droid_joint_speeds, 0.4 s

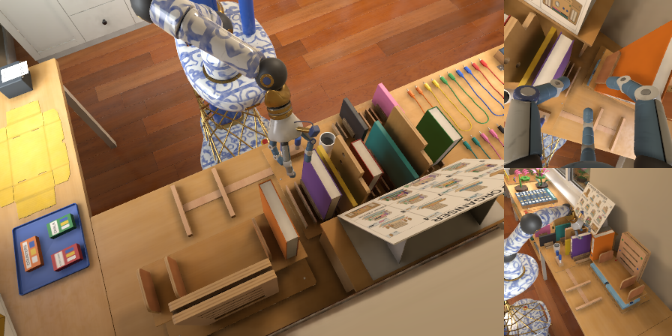R joints 60 37 85 111 113 -48 -36, 584 22 309, 53 -1 -85, 0 -100 1, 63, tips 0 -39 147, 34 20 147, -34 20 146. Torso joints 519. Base. Camera 929 -170 1129, -42 9 -90, 39 92 -9

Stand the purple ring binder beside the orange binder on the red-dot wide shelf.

[-0.39, -0.09, -0.21, 0.28, -0.13, 0.10, 0.56, 0.56, 0.000, 0.000, 0.000, 0.000, 0.000, 0.000, 0.000, 0.000, 0.000, 0.000, 0.000, 0.000, 0.000]
